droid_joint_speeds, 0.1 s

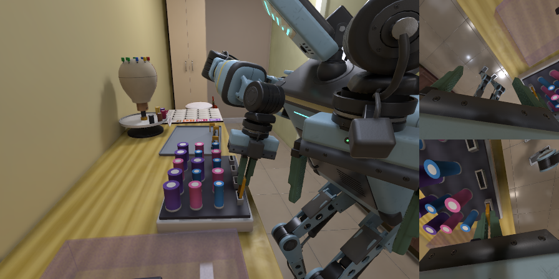R joints 145 3 -98 104 -83 78 25, 422 73 114, 22 4 -98, -94 26 -20, 7. L joints 18 125 32 119 126 -85 70, 404 331 219, 0 0 -100, 47 -88 0, 110. Torso joints 313. Base. Camera 619 498 414, -23 -90 -38, -97 26 -2

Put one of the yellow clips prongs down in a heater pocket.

[0.01, 0.07, 0.00, 0.12, -0.01, -0.01, 0.05, 1.00, 0.00, 0.00, 0.00, 0.00, 0.00, 0.00, 0.00, 0.00, 0.000, 0.000, 0.000, 0.00]
